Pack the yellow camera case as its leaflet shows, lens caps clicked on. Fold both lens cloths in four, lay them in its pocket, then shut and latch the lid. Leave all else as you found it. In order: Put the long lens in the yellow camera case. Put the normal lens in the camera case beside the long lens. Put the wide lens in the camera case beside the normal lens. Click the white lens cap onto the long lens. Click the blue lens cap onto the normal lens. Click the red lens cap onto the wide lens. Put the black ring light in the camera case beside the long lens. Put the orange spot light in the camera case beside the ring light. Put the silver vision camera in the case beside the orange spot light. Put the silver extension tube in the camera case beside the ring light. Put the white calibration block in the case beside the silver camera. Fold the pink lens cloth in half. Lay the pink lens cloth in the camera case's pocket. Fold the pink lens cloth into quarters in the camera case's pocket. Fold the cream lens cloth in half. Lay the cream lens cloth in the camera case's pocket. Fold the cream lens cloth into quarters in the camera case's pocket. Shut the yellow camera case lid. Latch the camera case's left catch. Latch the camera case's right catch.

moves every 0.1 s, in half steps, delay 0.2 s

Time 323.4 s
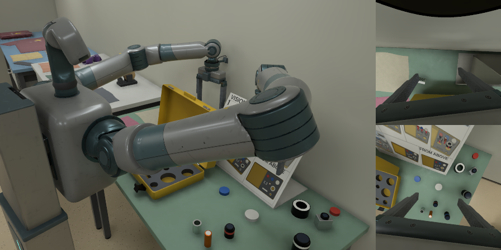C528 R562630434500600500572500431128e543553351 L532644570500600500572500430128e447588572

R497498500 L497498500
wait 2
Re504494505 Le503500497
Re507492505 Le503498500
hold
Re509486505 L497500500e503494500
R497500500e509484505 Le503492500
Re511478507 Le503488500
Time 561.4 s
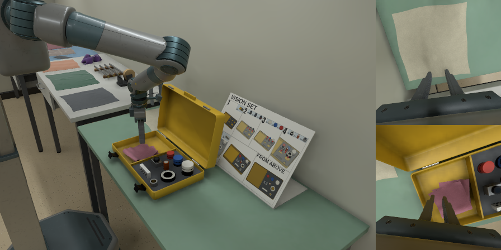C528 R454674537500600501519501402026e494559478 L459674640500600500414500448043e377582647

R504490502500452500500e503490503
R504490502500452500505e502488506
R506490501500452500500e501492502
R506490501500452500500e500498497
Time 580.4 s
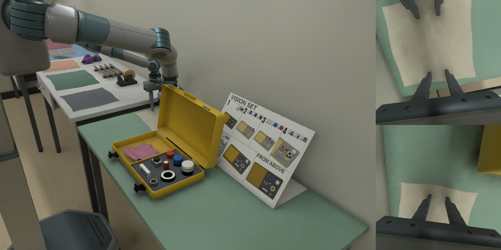C528 R482683602500600500414500449045e475563534 L459683640500600499414500449043e378587644

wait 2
L499498498
R497500497 L499502498
R497504497 L499504498
R497506497 L499506498
R499506498 L499506498
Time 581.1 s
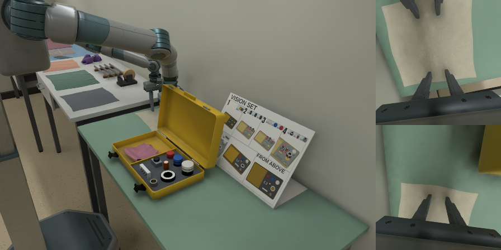C528 R483683602500600500414500449045e475564534 L459684640500600500414500449043e378587643

R497504500 L499506498
R497506500500500500497
L497504497
R497504497
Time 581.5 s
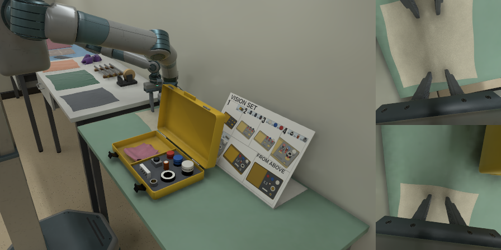C528 R483684602500600500414500449045e474565535 L459685640500600499414500449043e378588643

hold
R497502497500500500493 L499504498500500500492
hold
hold
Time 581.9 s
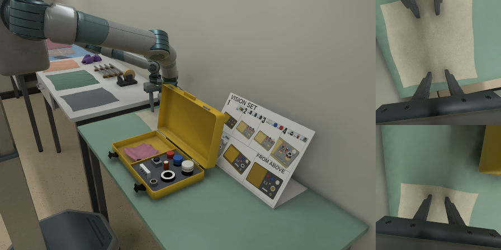C528 R483684602500600500414500449036e474565535 L459685640500600500414500449042e378588642

hold
R499504498500500500493 L497504497500500500494
hold
R499502498500500500503 L497502497
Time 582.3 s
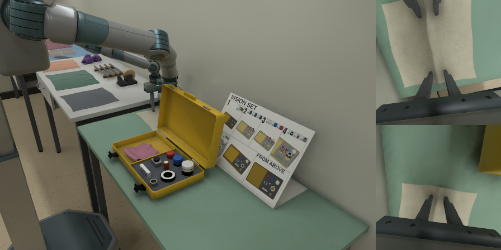C528 R483684602500600500414500449029e474565535 L459685640500600500414500449030e379588642

hold
R497502497500500500490 L497504497500500500493
R497502497500500500490
hold
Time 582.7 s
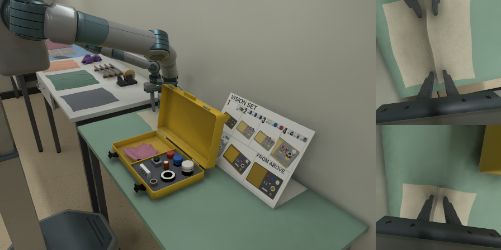C528 R483684602500600500414500450032e474565535 L459685640500600500414500449023e379588642

R497504497500500500503 L497502497
R499502498500500500495 L497502497499500498493
R499502498500498500490
L499504498500500500503
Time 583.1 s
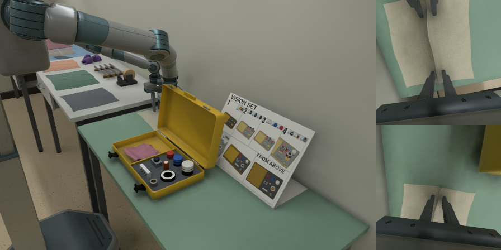C528 R483684602500600500414500450021e474565535 L459685640500600500414500449016e379588642

R497504497500500500504 L499504498500500500500
R497504497500500500496 L499504498500500500493
R497502497500500500491 L496504498500500500491
hold
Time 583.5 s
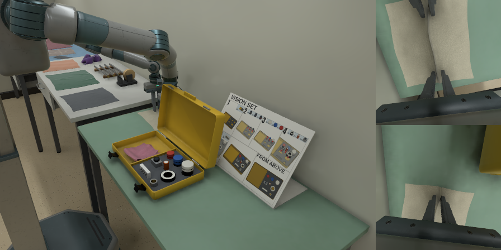C528 R483684602500600500414500449018e474565535 L459685640500600500414500449019e379588642

R497504497500500500503
R497504497500500500495 L497504497500500500495
R497504497500500500494 L497504497500500500495
R499504498500500500495
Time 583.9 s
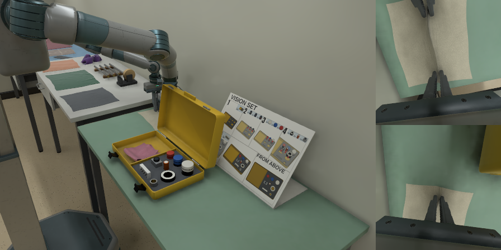C528 R483684602500600500414500449012e474565535 L459685640500600500414500449010e379588642

hold
R497502497
hold
R497504497
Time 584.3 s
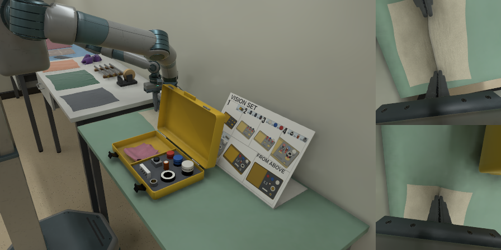C528 R483684602500600500414500449002e474565535 L459685640500600500414500449002e379588642

hold
hold
hold
R499502498
hold
R499504498
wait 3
R497502497
hold
hold
R497504497
hold
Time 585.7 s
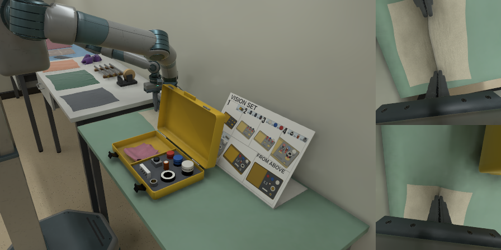C528 R483684602500600500414500449002e474565535 L459685640500600500414500449002e379588642

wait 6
R499502498
hold
R497504497
hold
hold
hold
hold
R497502497
hold
R499504498
hold
hold
hold
hold
R497502497
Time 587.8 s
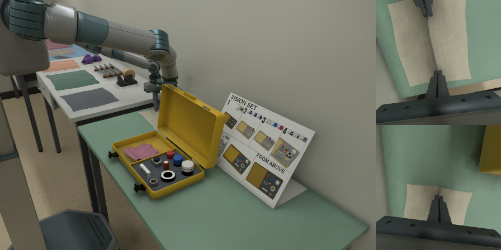C528 R483684602500600500414500449002e474565535 L459685640500600500414500449002e379588642

hold
L497506497
R497504497
L497504497
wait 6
R499500498 L496500498
R499498498 L496498498
hold
R497496497 L497498497
hold
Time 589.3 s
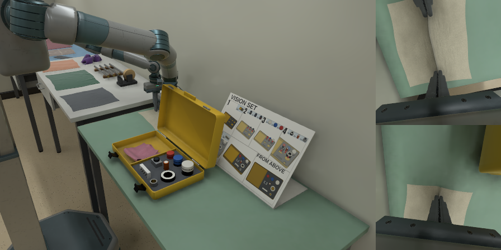C528 R483684602500600500414500449002e474565535 L459685640500600500414500449002e378588643

hold
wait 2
R499498498
R499496498 L499494498
R497490497 L496490498
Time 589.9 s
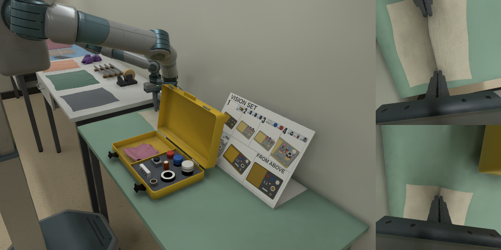C528 R483684602500600500414500449002e474565535 L459685640500600500414500449002e378588643

R497480497 L496480498
R496468495 L496468498
R496454495 L495454497
R495442494 L495442497
R493434495 L495432494
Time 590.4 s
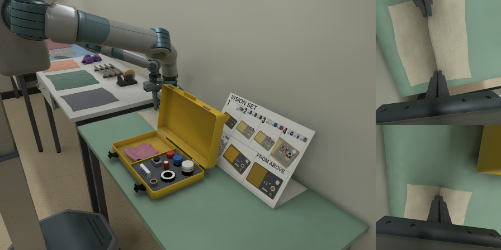C528 R482682602500600500414500449002e475563534 L459683640500600500414500449002e377587644

R493428495 L492428494
R493426495 L492426494
R492424494 L492424494
R487428490 L488426492
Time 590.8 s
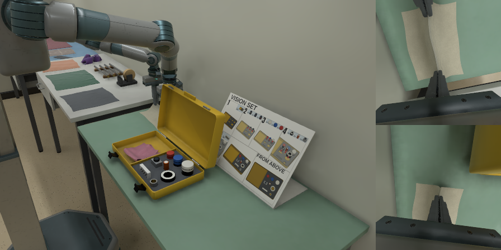C528 R482672602500600500414501449002e480553531 L458672640500600500414500449002e375582649

R481430487 L481430487
R471436480 L471436480e483472527
R460446473 L459446474
R451456468e510454490 L451456468
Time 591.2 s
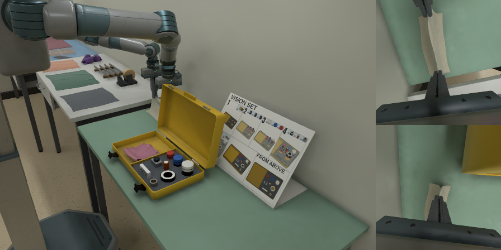C528 R480661600500600500414500449002e483544529 L456661638501600500414501449002e372578654

R447466463e508458488 L444466466
R443472461e506468492 L441472463
R440476461 L440478461
R437480458 L439480460
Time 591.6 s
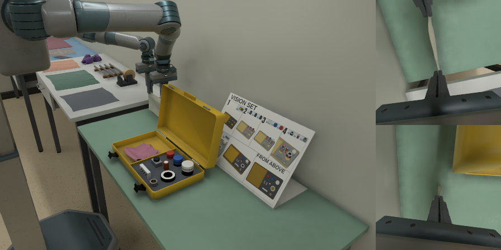C528 R474654597500600500414501449002e484538527 L450655635501600500414501449002e368576657

R437482458e509498482 L439482460
R436486456e511508478 L436484459
R436488459500500500500e511508478 L436490459
R436492459 L436492459
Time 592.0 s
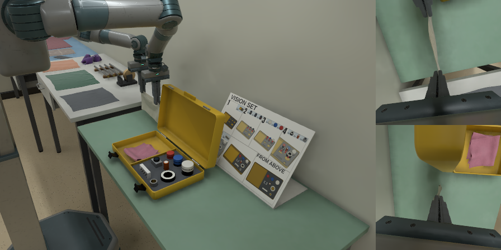C528 R465651591500600500414501449002e485533525 L441652629501600500414501449002e362576661

R436494459 L436496459
R439496460 L437496458
R439498460 L436498459
R437500458 L437500458
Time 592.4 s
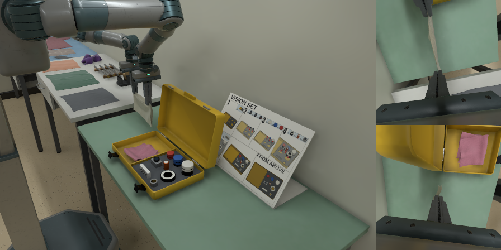C528 R454650584501600500414501449002e487534522 L430650622501600500414501449002e354578663

R435500458 L436500459
R435500458 L436500459
R436500459e496508508 L435500458
R437502458e493506513 L437502458
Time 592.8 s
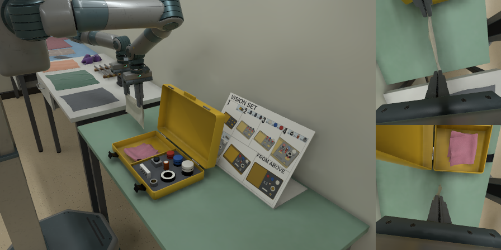C528 R445650579501600500414501449002e487534522 L422650617501600500414501449002e351579664

R437502458 L439502460
R443502461 L443502461
R448502465 L448502465
R457500473 L459500472
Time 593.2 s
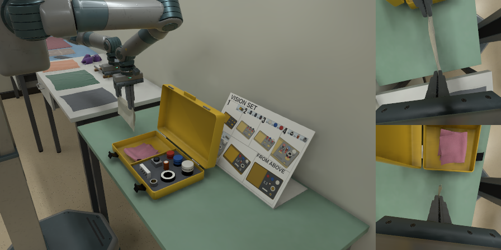C528 R435650572501600500414501449002e486536524 L411651610501600500414501449002e345581664

R467498478 L468498480
R480498485 L477498485
hold
R495500494
